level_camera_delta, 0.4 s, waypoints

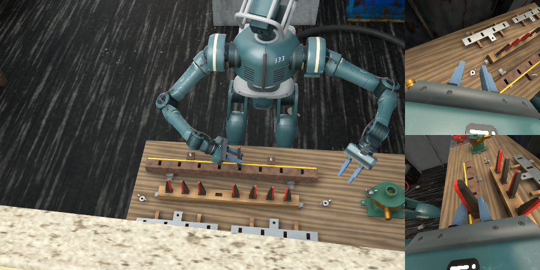R 57 1454 1023, 87 47 -12, -14 0 -99, 25. L 455 1384 866, -53 70 -47, -67 0 75, 35. Base. Camera 1589, -5 78 62, 100 7 0

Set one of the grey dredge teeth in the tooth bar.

R501509500500499501477 L500500500 B500500500
